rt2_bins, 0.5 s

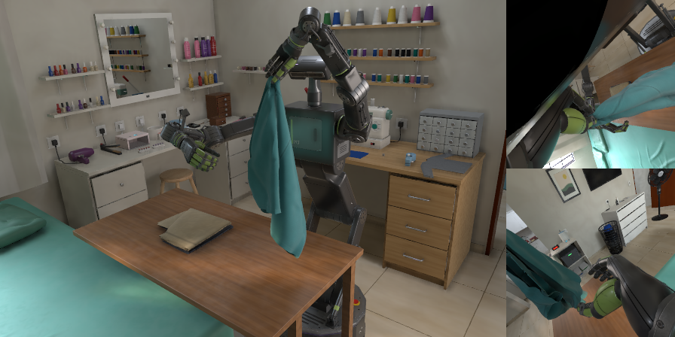R 577 -91 1192, -54 70 -46, 79 61 0, 60, tips 15 9 125, 21 84 125, 4 85 125, -13 85 121, -28 87 109. L 464 107 1466, 52 -43 -74, 80 54 26, 0, tips 15 -45 124, 22 -53 126, 3 -48 124, -12 -46 122, -28 -49 109. Base. Camera 1557 911 1644, -72 -61 -34, -63 78 -5

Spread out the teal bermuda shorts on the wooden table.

0 128 128 128 128 128 128 96 128 128 128 128 128 128 128 128 128 128 128 128 128 128 128 128 128 128 129 127 128 255 128 128 128 128 128 128 128 128 128 128 128 128 128 128 128 128 128 128
